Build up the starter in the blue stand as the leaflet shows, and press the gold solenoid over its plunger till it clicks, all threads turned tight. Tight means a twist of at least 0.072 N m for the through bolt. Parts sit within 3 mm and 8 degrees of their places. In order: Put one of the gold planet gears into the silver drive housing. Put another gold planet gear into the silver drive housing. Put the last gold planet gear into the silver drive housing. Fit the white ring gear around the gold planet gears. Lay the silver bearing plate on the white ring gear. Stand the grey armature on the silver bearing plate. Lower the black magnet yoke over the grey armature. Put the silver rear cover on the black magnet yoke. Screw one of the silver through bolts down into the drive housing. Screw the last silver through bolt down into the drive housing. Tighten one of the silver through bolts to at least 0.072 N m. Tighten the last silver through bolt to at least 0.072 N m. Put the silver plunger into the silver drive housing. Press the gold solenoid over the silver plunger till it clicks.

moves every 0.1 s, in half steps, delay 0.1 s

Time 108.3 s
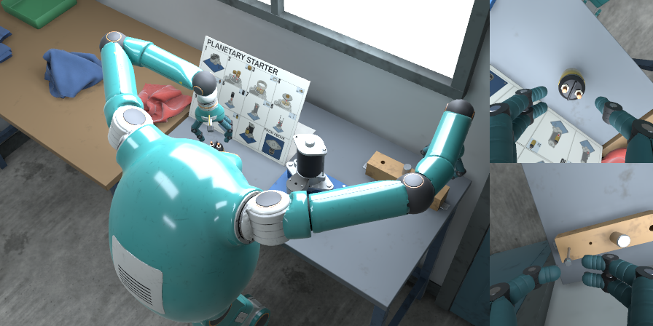C551 R617824502500600501436499577024t500479629i512520631m488520631e576763439 L450834551500600500400500497062t500540646i512461647m488461647e382763582

R512508499
hold
hold
R500512503
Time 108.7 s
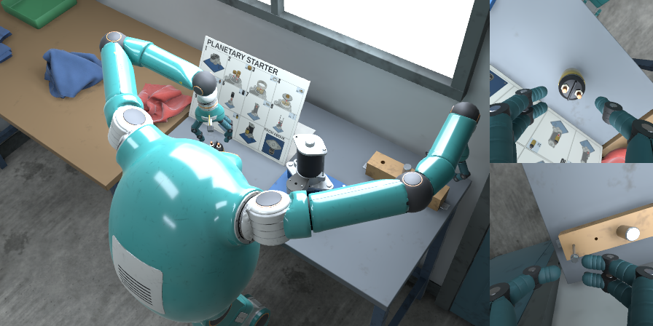C551 R619825502500600501438499579024t500479629i512520631m488520631e576765441 L450834551500600500400500497062t500540646i512461647m488461647e382763582

R500526503
R500540503
R500546503e500514503
R500540500e500510503
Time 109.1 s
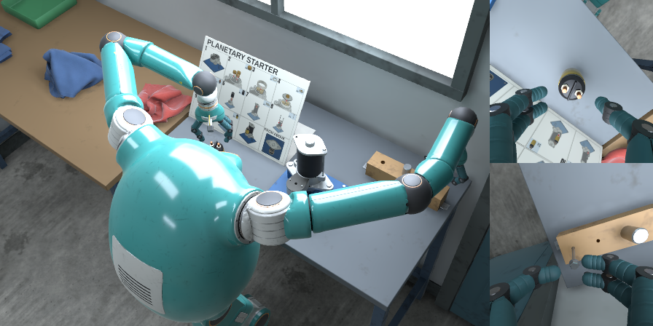C551 R619832502500600501438499578024t500479629i512520631m488520631e576767441 L450834551500600500400500497062t500540646i512461647m488461647e382763582

R500526500t500506500i500496500m500495500
R500512500i500495500
Rt500506500i500495500m500495500
Ri500495500m500495500
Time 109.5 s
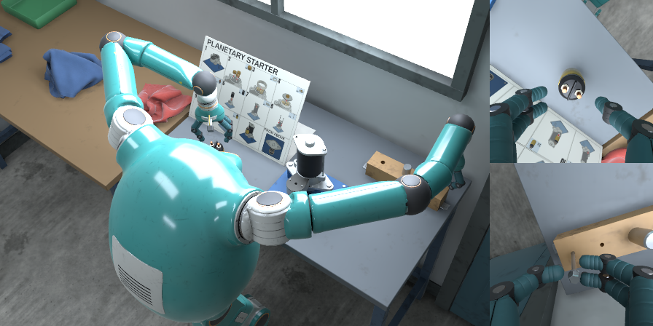C551 R619837502500600501438499578015t500484629i512516631m488516631e576769442 L450834551500600500400500497062t500540646i512461647m488461647e382763582

Rt500502500i500495500m500495500
Rt500502500i500495500m500495500
Rt500503500i500495500m500495500
Rt500504500i500495500m500495500
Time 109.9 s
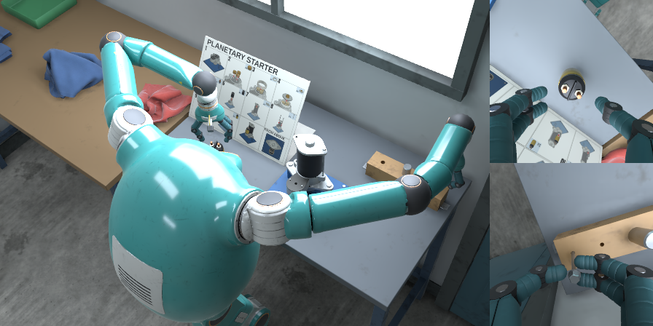C551 R619837502500600501438499578007t500487630i512511631m488511631e576769442 L450834551500600500400500497062t500540646i512461647m488461647e382763582

Rt500504500i500495500m500495500
Rt500504500i500495500m500495500
Rt500504500
R500496500t500502500i500499500m500499500
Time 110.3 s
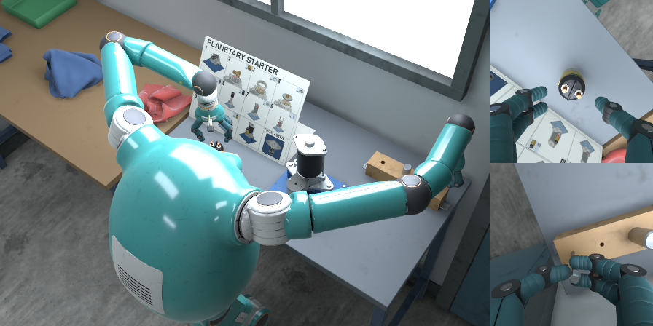C551 R619837502500600501438499578000t500491630i512505631m488505631e576769442 L450834551500600500400500497062t500540646i512461647m488461647e382763582

R500492500t500502499i500498499m500498499
R500482500t500502498i500498498m500498498
R500472500
R500458500i500498499m500498499
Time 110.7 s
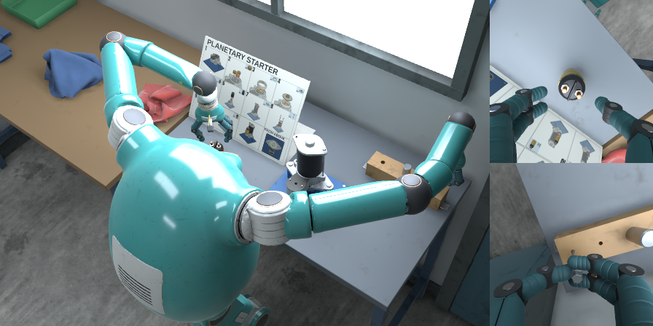C551 R619834502500600501438499578000t500493629i512504630m488504630e576768442 L450834551500600500400500497062t500540646i512461647m488461647e382763582

R500450500
R496442501500502500500
R491436501500504500500
R481432504499508498500
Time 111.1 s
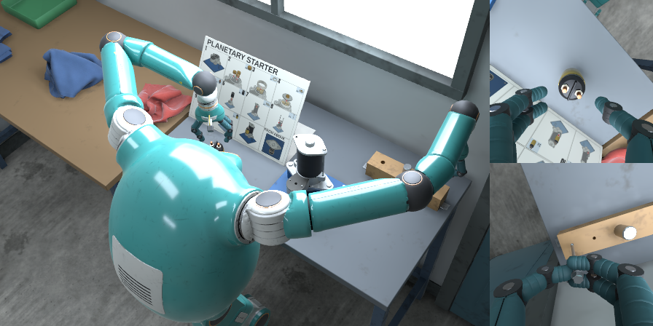C551 R619823502500600501439499579000t500493629i512503630m488503630e576764441 L450834551500600500400500497062t500540646i512461647m488461647e382763582

R470432507500512500500
R454432511500516500500e496462488
R441434514498522501500
R427436516498526501500
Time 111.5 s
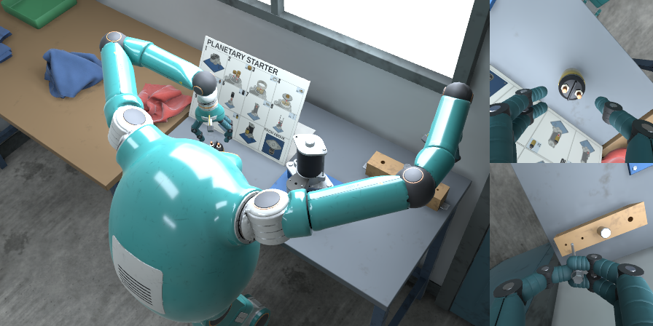C551 R611808504501600501447500585000t500493629i512503630m488503630e575757438 L450834551500600500400500497062t500540646i512461647m488461647e382763582

R419442517500530500500
R413444519500532500500
R408448520500534503500
R405452520500538503500e492470506
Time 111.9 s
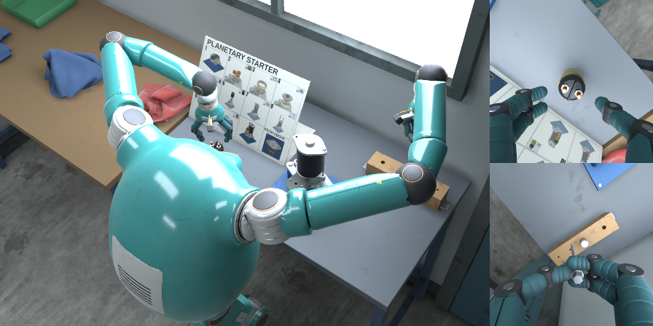C551 R593796508501600501467500595000t500493629i512503630m488503630e574750436 L450834550500600500400500497062t500540646i512461647m488461647e382763582

R404456521500540500500
R404458521500540500500
R404462521500540503500
R402462522500540503500
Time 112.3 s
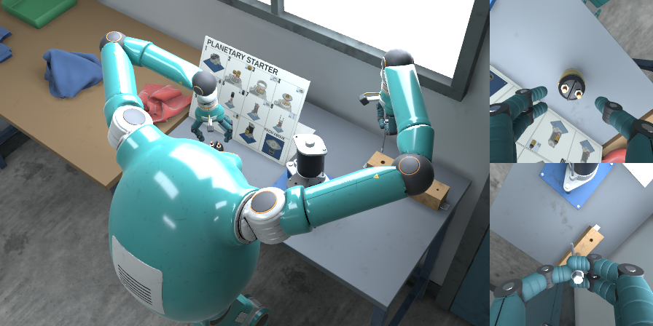C551 R572786512501600501496499600000t500493629i512503630m488503630e572745438 L449834551500600500400500497062t500540646i512461647m488461647e382763582

R402464522500540500500
R399468521500540500500e482468536
R399472521501538502500e478466538
R402476522501536502500
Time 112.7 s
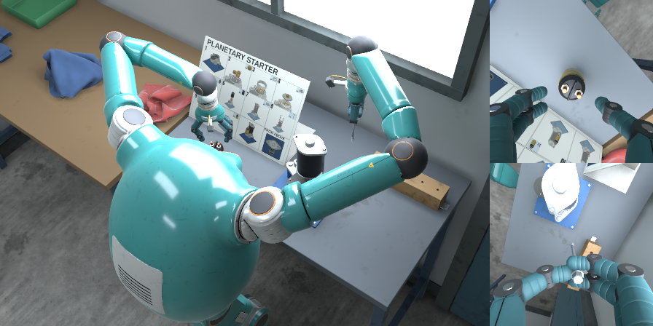C551 R550779517501600501525499597000t500493629i512503630m488503630e569739445 L450834551500600500400500497062t500540646i512461647m488461647e382763582

R407482521500532503500
R413486519498528501500
R419490517500526500500
R429496515500522500500
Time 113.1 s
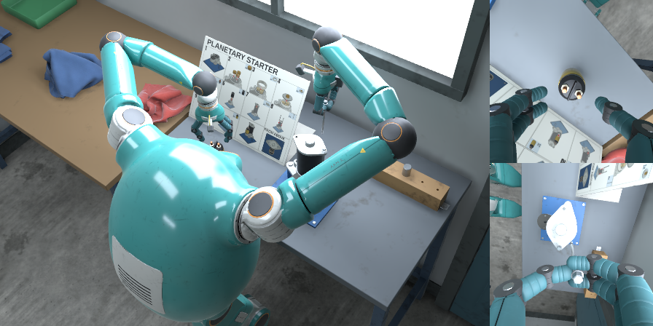C551 R531775521501600500546500589000t500493629i512503630m488503630e564733455 L450834551500600500400500497062t500540646i512461647m488461647e382763582

R439502512501516502500
R451510511501512502500
R461514508500510500500e487492519
R470516507500508500500e487492517
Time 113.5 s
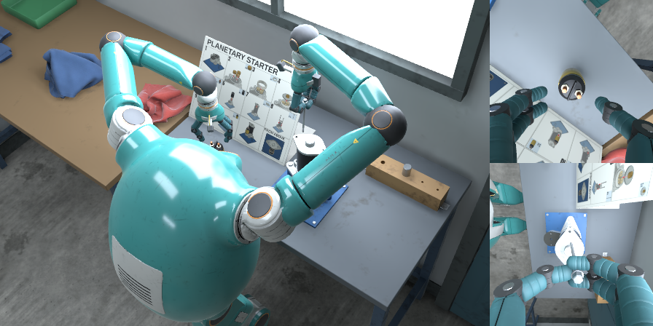C551 R518776524500600501556499583000t500493629i512503630m488503630e560731462 L450834551500600500400500497062t500540646i512461647m488461647e382763582

R478516504
R487512502501504502500
R494514502
R498510501
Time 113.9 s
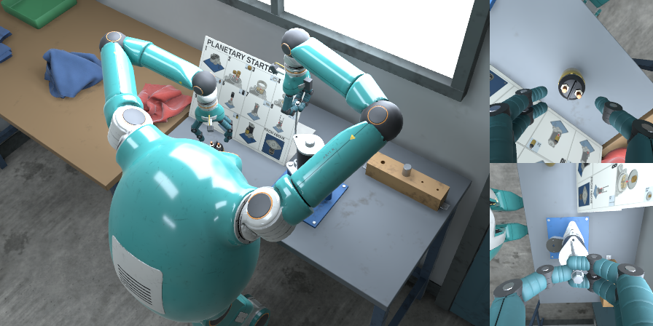C551 R514780525500600501560499580000t500493629i512503630m488503630e558730465 L449834551500600500400500497062t500540646i512461647m488461647e382763582

hold
R500502500
hold
hold
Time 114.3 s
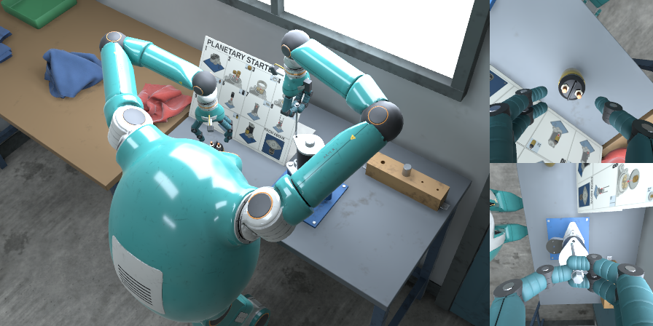C551 R514781525500600501560499580000t500493629i512503630m488503630e558731465 L449834551500600500400500497062t500540646i512461647m488461647e382763582

hold
hold
R503502500
R504504499
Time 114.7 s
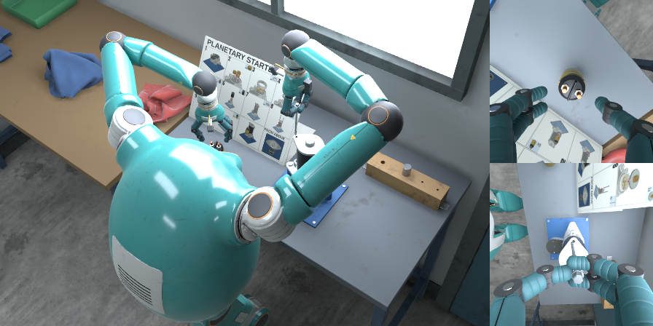C551 R514781525500600501560499580000t500493629i512503630m488503630e559731465 L450834551500600500400500497062t500540646i512461647m488461647e382763582

R506504501
R504504502
R504504502
R503504500
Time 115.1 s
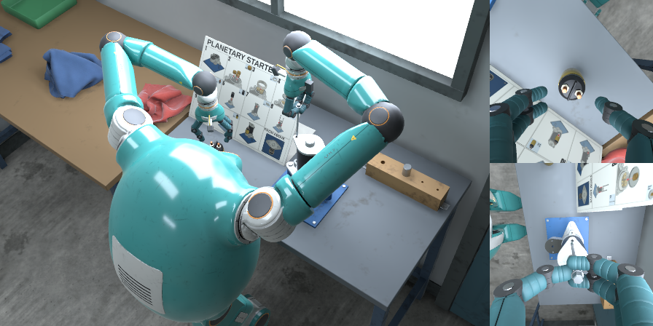C551 R515782525500600501560499580000t500493629i512503630m488503630e559732465 L450834551500600500400500497062t500540646i512461647m488461647e382763582

hold
hold
R500500500
hold
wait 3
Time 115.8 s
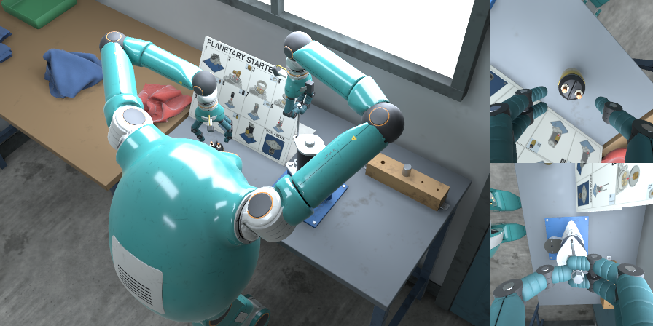C551 R515782525500600501560499580000t500493629i512503630m488503630e559732465 L450834551500600500400500497062t500540646i512461647m488461647e382763582

R498500501
hold
R498500501
R498500501
hold
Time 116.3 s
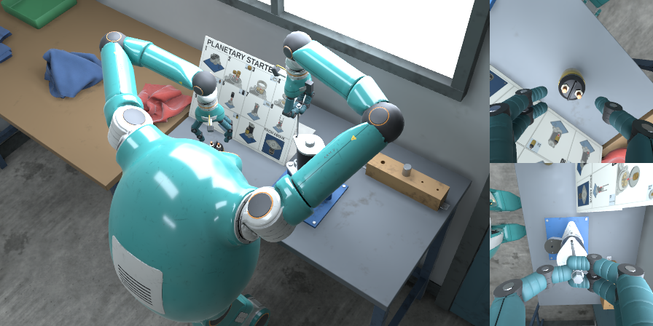C551 R515782525500600501560499580000t500493629i512503630m488503630e559732465 L450834551500600500400500497062t500540646i512461647m488461647e382763582

hold
hold
hold
R498502501
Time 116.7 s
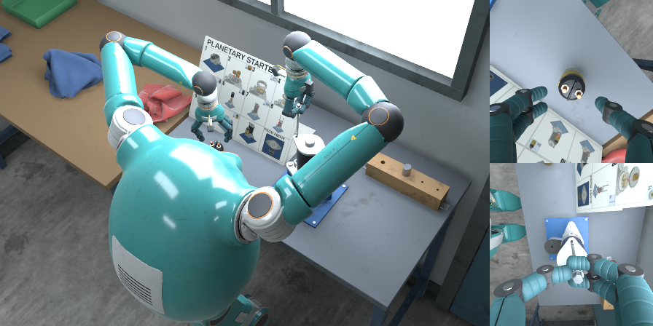C551 R515782525500600501560499580000t500493629i512503630m488503630e559732465 L450834551500600500400500497062t500540646i512461647m488461647e382763582

hold
R498502501
R500504500
R500506500
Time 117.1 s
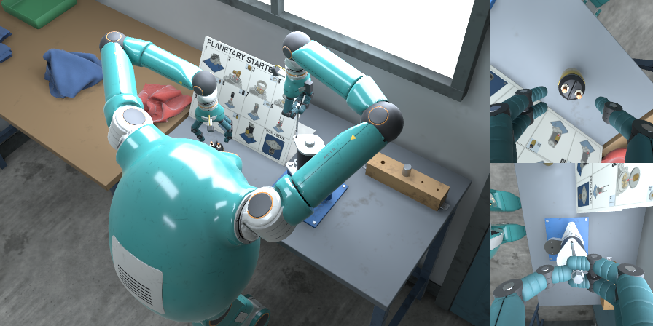C551 R514783526500600501560499580000t500493629i512503630m488503630e559732465 L450834551500600500400500497062t500540646i512461647m488461647e382763582

R500506500
R500506500
R500506500
R500504500
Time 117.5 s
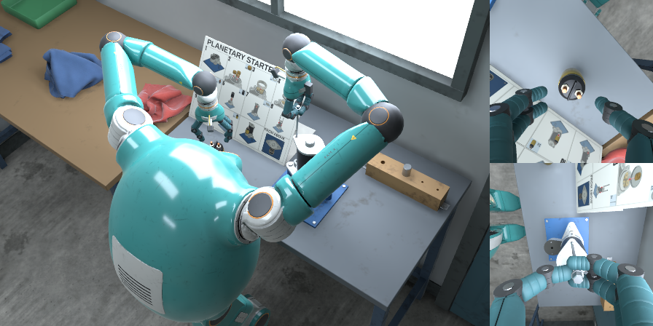C551 R514784525500600501560499580000t500493629i512503630m488503630e559733465 L450834551500600500400500497062t500540646i512461647m488461647e382763582

R500502500
R500502500
hold
hold
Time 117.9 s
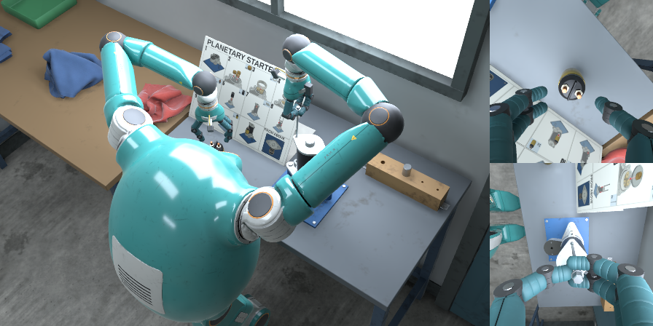C551 R514785525500600501560499580000t500493629i512503630m488503630e559733465 L450834551500600500400500497062t500540646i512461647m488461647e382763582

R500510500
R497522500
R494536499
R493546498
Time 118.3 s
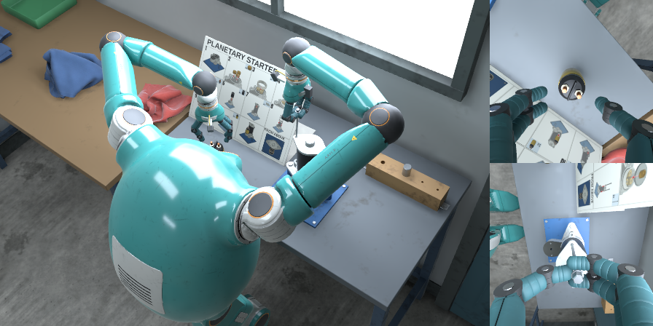C551 R514788525500600501560499580000t500493629i512503630m488503630e560734466 L450834551500600500400500497062t500540646i512461647m488461647e382763582

R494556499
R494560499
R496558498e503520508
R499552498
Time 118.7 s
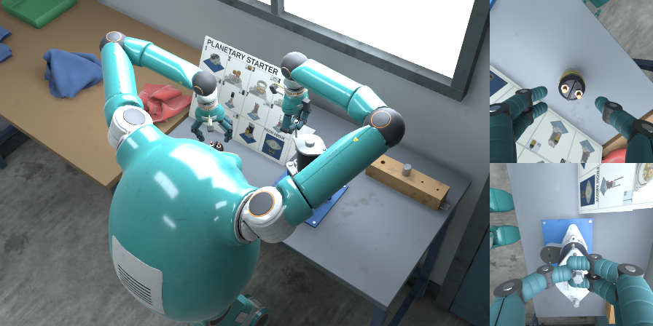C551 R513800525500600500560500580000t500493629i512503630m488503630e561739468 L450834551500600500400500497062t500540646i512461647m488461647e382763582

R500540500
R500530500
R500514500
hold
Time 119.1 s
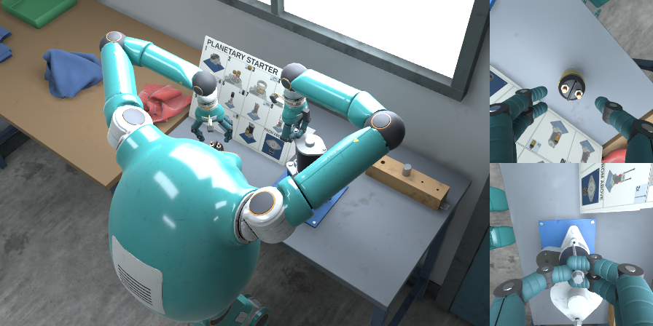C551 R513808525500600501560500580000t500493629i512503630m488503630e562743469 L450834551500600500400500497062t500540646i512461647m488461647e382763582

hold
R500500500
R500502500
hold
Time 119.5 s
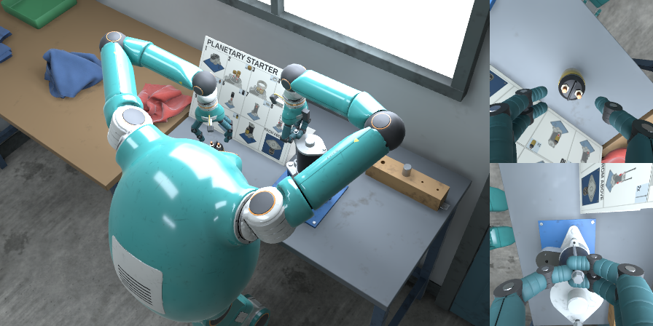C551 R513808525500600501560499580000t500493629i512503630m488503630e562743469 L450834551500600500400500497062t500540646i512461647m488461647e382763582

R500504500
Rt500498500i500503500m500503500
Rt500493501i500509501m500509501
Rt500489501i500513501m500513501
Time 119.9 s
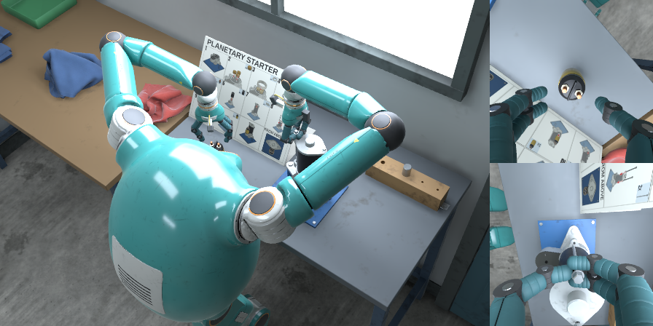C551 R513809525500600501560500580000t500492629i512504630m488504630e562744469 L450834551500600500400500497062t500540646i512461647m488461647e382763582

Ri500511500m500511500
Ri500507500m500507500
hold
hold
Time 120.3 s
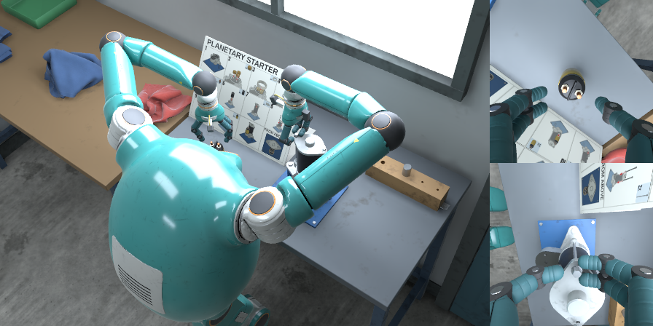C551 R513809525500600501560499580017t500482630i512516631m488516631e562744469 L450834551500600500400500497062t500540646i512461647m488461647e382763582

R500498500
R500490500
R500480500
R500466500
R500456500
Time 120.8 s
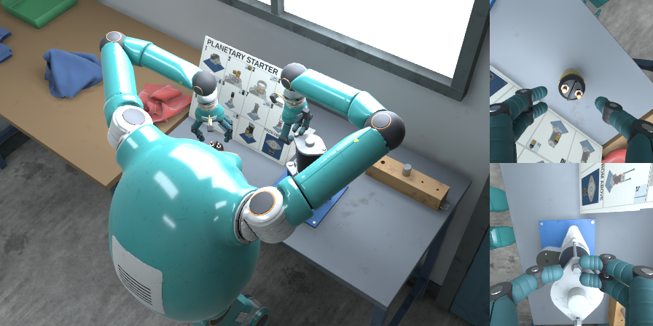C551 R513807525500600501560500580018t500482630i512517631m488517631e562743468 L450834551500600500400500497062t500540646i512461647m488461647e382763582

R500460500
R500474500
R500488500
R500496500
